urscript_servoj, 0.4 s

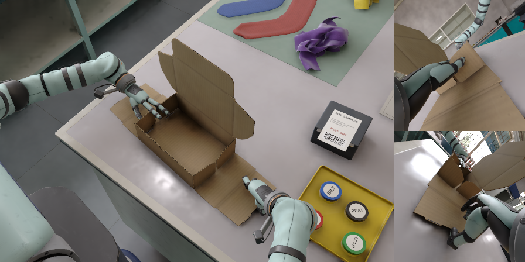R joints 37 60 -36 89 126 -62 -44, 500 -241 8, 8 22 -97, 32 92 24, 30, tips 11 10 91, 13 68 92, 5 37 62. L joints 37 43 -30 76 142 -78 -53, 489 155 0, -7 -54 -84, -18 84 -52, 39, tips 58 -73 72, 29 -120 81, 5 -130 84. Torso joints 249. Base. Camera 140 -480 924, 37 44 -82, 71 -70 -6
servoj([0.6397, 1.0552, -0.6251, 1.5587, 2.1919, -1.0846, -0.7724]) # right
rq_move(161) # right
set_thumb([0.011, 0.010, 0.091]) # right
set_index([0.013, 0.068, 0.092]) # right
set_middle([0.005, 0.037, 0.062]) # right
servoj([0.6374, 0.7566, -0.5301, 1.3235, 2.4857, -1.3590, -0.9310]) # left
rq_move(131) # left
set_thumb([0.058, -0.073, 0.072]) # left
set_index([0.029, -0.120, 0.081]) # left
set_middle([0.005, -0.130, 0.084]) # left
set_torso([0.249])
set_base([0.000, 0.000, 0.0000])

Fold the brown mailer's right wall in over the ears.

servoj([0.5560, 1.0256, -0.4998, 1.5555, 2.3500, -1.0882, -0.9063]) # right
rq_move(169) # right
set_thumb([0.014, 0.013, 0.090]) # right
set_index([0.013, 0.067, 0.092]) # right
servoj([0.6378, 0.7545, -0.5401, 1.3183, 2.4715, -1.3570, -0.9283]) # left
rq_move(136) # left
set_thumb([0.057, -0.073, 0.072]) # left
set_index([0.031, -0.121, 0.078]) # left
set_middle([0.002, -0.126, 0.089]) # left
set_base([0.000, 0.000, 0.0002])
